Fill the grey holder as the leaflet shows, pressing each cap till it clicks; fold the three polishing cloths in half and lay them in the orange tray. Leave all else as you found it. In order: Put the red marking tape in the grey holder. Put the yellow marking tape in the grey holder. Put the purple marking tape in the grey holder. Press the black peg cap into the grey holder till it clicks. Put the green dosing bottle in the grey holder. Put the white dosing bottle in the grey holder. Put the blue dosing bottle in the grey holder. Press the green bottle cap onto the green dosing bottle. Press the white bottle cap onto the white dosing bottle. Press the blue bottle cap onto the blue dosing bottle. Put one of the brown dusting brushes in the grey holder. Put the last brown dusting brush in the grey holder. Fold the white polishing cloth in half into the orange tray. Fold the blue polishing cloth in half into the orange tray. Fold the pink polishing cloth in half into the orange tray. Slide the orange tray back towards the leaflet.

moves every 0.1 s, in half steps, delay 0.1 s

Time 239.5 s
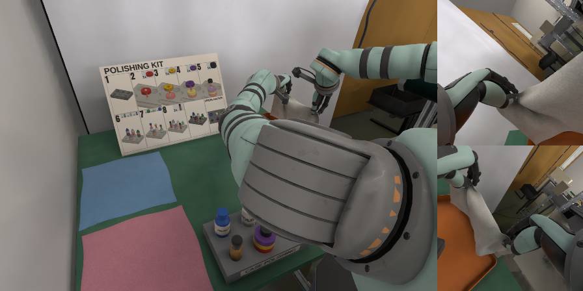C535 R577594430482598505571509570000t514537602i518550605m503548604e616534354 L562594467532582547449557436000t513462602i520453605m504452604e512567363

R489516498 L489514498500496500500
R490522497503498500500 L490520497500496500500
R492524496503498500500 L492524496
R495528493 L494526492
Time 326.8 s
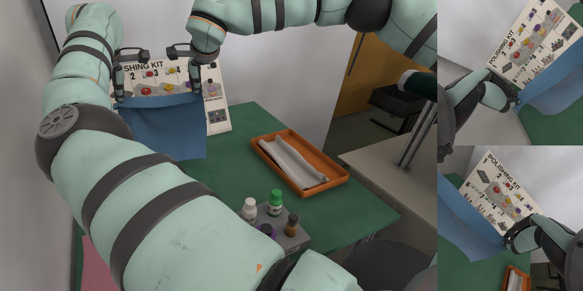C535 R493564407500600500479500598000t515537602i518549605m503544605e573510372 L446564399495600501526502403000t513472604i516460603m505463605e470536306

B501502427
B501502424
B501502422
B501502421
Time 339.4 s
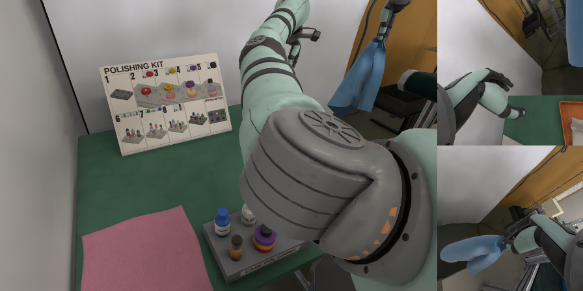C535 R615539438500600500553500585000t515537602i518549605m503543605e638507351 L560566457495600502456500410050t513492604i518429606m503430605e522535369

hold
B500500505
B500500514
L498496494 B500499524
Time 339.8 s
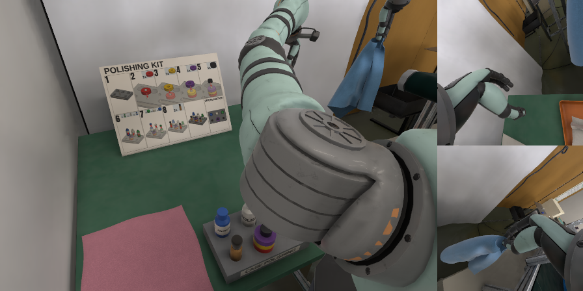C535 R612539438500600500551500586000t515537602i518549605m503543605e636507352 L557566456495600502458500409050t513492604i518429606m503430605e520535368

B500499533
B499499542
B499499550
B499498558
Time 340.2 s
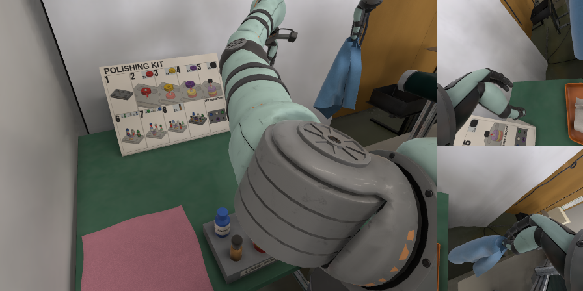C535 R587539441500600500538500593000t515537602i518549605m503543605e626507359 L529566451495600501472500404050t513492604i518429606m503430605e508535359

B499498564
B500498569
B500498574
B499498577
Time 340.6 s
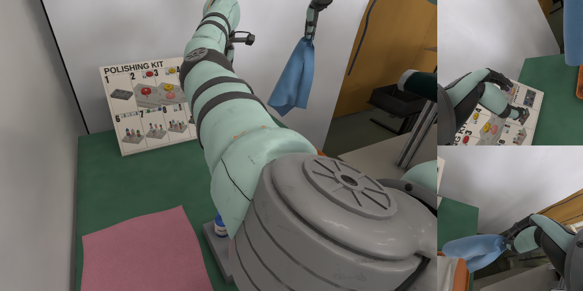C535 R555539440500600500519500598000t515537602i518549605m503543605e607507367 L497566438494600500491500400050t513492604i518429606m503430605e492535342

B499498578
B499498578
B499498577
B500498575
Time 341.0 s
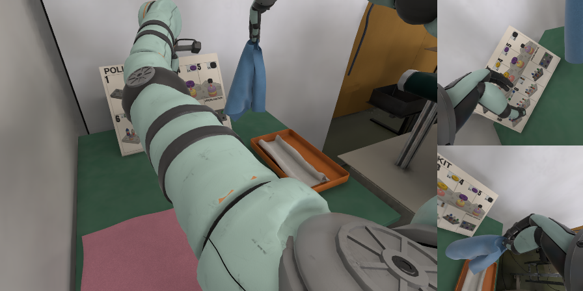C535 R511539427500600500492500600000t515537602i518549605m503543605e584507371 L455566410495600499518500402050t513492604i518429606m503430605e478535319

B500498571
B499499566
B499499560
B500498553
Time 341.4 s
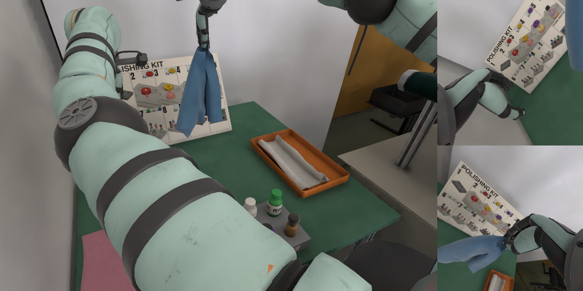C535 R482539411500600500473500596000t515537602i518549605m503543605e563507369 L431566383495600498537500407050t513492604i518429606m503430605e471535297

B500499546
B499499537
B499499527
B500500518
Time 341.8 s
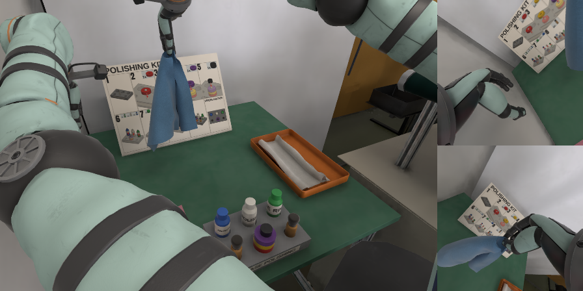C535 R468539400500600500463500593000t514537602i518549605m503543605e552507367 L420566366495600497546500411050t513492604i518429606m503430605e469535284

B500500509
hold
hold
hold
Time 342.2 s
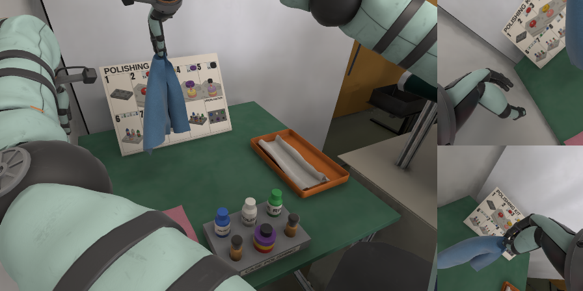C535 R467539399500600500462500592000t514537602i518549605m503543605e551507366 L420566365495600497547500412050t513492604i518429606m503430605e468535283

hold
hold
hold
hold
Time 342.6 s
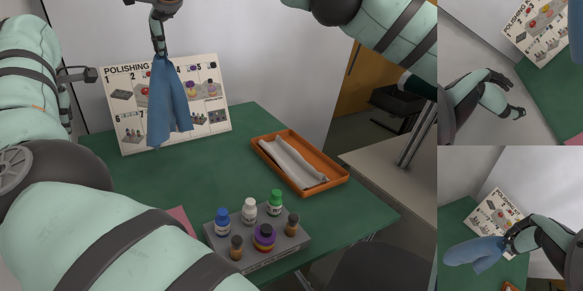C535 R467539399500600500462500593000t514537602i518549605m503543605e551507366 L420566365495600497547500412050t513492604i518429606m503430605e468535283

hold
hold
hold
hold
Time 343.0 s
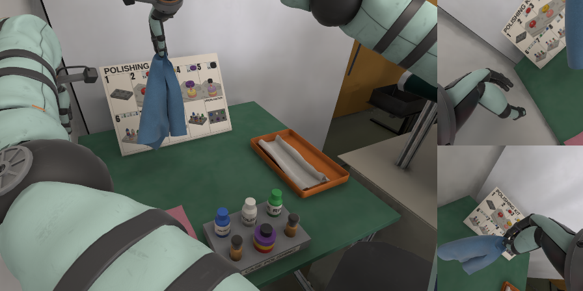C535 R467539399500600500462500593000t514537602i518549605m503543605e551507367 L420566365495600497547500412050t513492604i518429606m503430605e468535283

hold
hold
hold
hold
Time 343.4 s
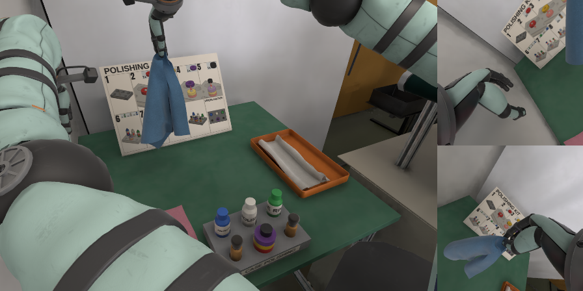C535 R467539399500600500462500593000t514537602i518549605m503543605e551507367 L420566365495600497547500412050t513492604i518429606m503430605e468535283

hold
hold
hold
hold
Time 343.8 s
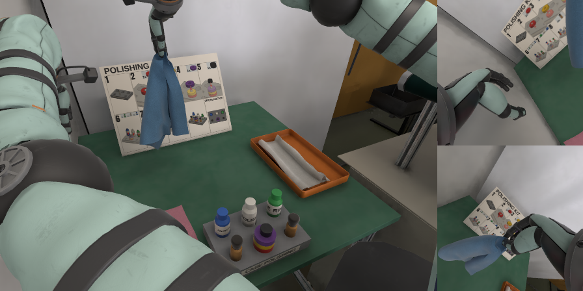C535 R467539399500600500462500593000t514537602i518549605m503543605e551507367 L420566365495600497547500412050t513492604i518429606m503430605e468535283

hold
hold
hold
hold
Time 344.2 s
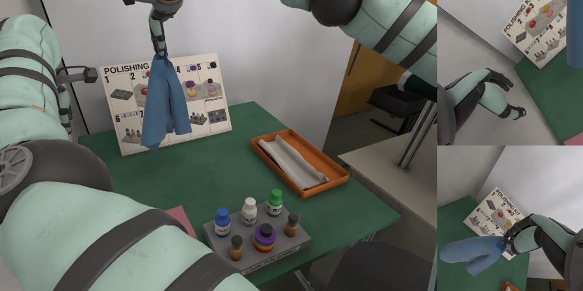C535 R467539399500600500462500593000t514537602i518549605m503543605e551507367 L420566365495600497547500412050t513492604i518429606m503430605e468535283

hold
hold
hold
hold
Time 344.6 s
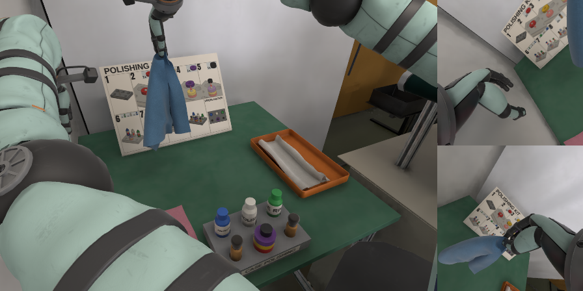C535 R467539399500600500462500593000t514537602i518549605m503543605e551507367 L420566365495600497547500412050t513492604i518429606m503430605e468535283

hold
hold
hold
hold
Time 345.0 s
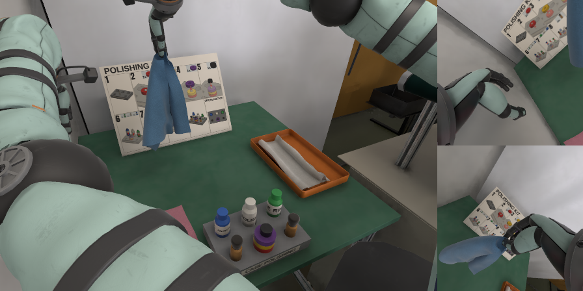C535 R467539399500600500462500593000t514537602i518549605m503543605e551507367 L420566365495600497547500412050t513492604i518429606m503430605e468535283

hold
hold
hold
hold
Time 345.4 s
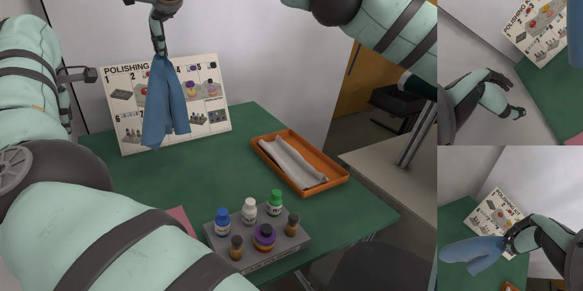C535 R467539399500600500462500593000t514537602i518549605m503543605e551507367 L420566365495600497547500412050t513492604i518429606m503430605e468535283

hold
hold
hold
hold
